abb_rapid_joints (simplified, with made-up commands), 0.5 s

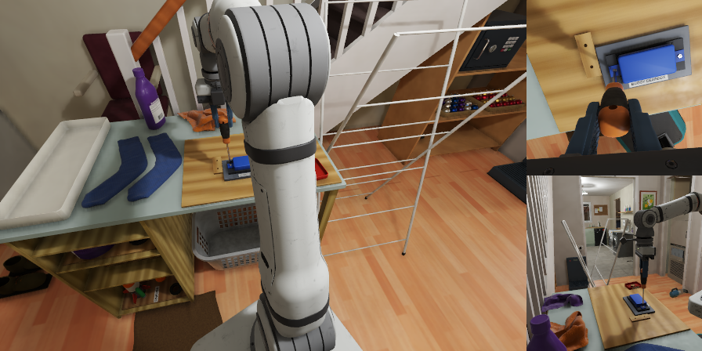R joints 13 15 90 -1 76 -164, 553 -114 199, -1 -1 -100, -48 -88 1, 27. Torso joints 323. Camera -7 106 567, 60 -38 -70, -53 -85 0
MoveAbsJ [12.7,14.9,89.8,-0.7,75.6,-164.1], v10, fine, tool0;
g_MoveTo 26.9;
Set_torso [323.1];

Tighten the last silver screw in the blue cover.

MoveAbsJ [12.8,15.2,90.7,-0.6,74.5,-161.6], v20, fine, tool0;
g_MoveTo 17.8;
